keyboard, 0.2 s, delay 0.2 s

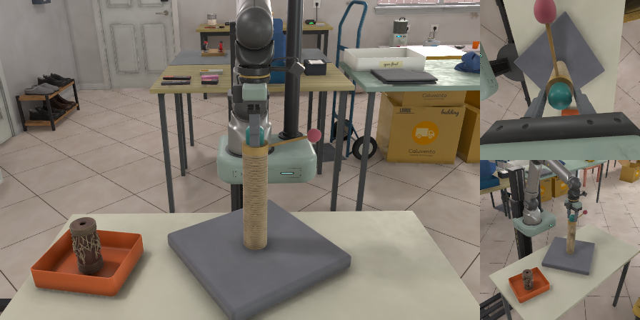R 27 322 846, 0 100 0, -4 0 -100, 51. Base. Camera 641, -1 41 91, 100 2 0

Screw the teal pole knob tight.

> q22
